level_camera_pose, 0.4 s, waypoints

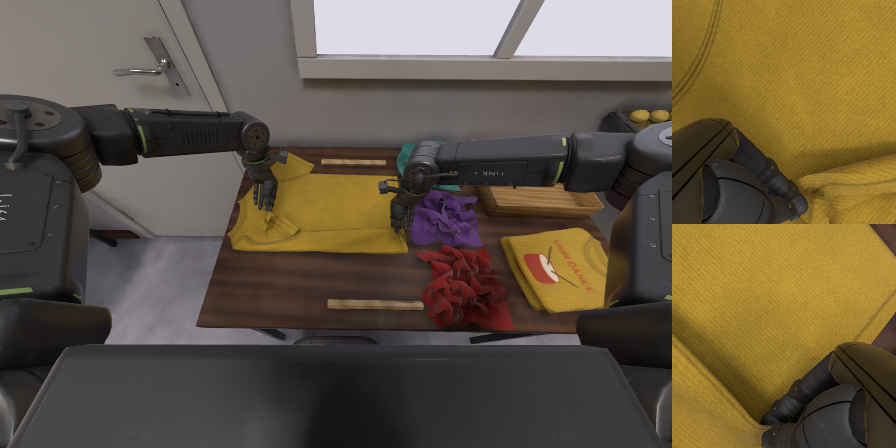R 161 511 304, 1 80 -60, -2 60 80, 0, tips 13 36 105, 19 44 106, 3 40 106, -11 39 102, -23 40 92. L -184 496 361, -9 68 -73, -7 -73 -68, 0, tips 11 -40 103, 18 -39 104, 5 -47 108, -11 -38 102, -23 -40 91. Base. Head 0 58. Camera 1312, 0 85 53, 100 0 0
R540628326501580440498560580000t500500500i500500500m500500500r500500500l500500500 L454624340491568427493427432000t500500500i500500500m500500500r500500500l500500500 B500500500 E500500

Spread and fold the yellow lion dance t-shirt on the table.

R540629327501579438498562579000t506536478i496478489m502488493 L454629342491566426493425434000t506470481i498517491m499516491
